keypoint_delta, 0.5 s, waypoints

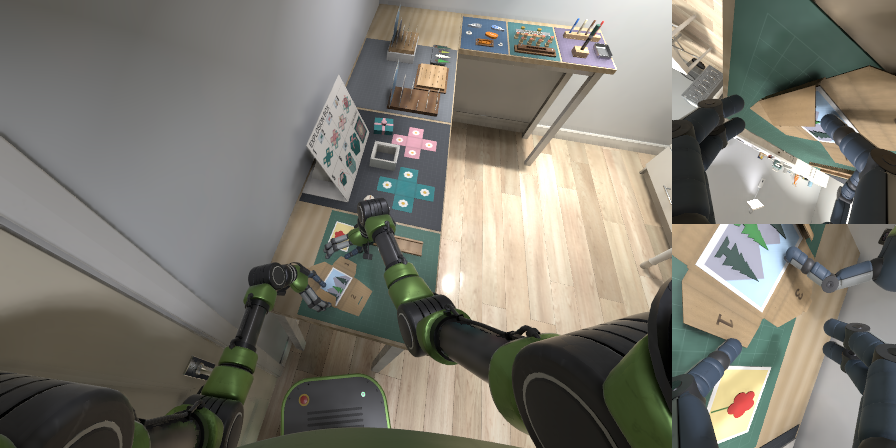R 7 892 441, -66 74 -17, -71 -68 -20, 76, tips 0 -49 145, 12 44 147, -12 44 147. L -40 921 313, 66 72 -21, -11 37 92, 71, tips 0 44 146, 12 -44 147, -12 -44 147. Base. Camera 955, 0 85 53, 100 0 0

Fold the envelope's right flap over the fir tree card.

R485494474497496497504502500t500505500i500501500m500501500 L501507499497504502499493487t500509500i500500500m500500500
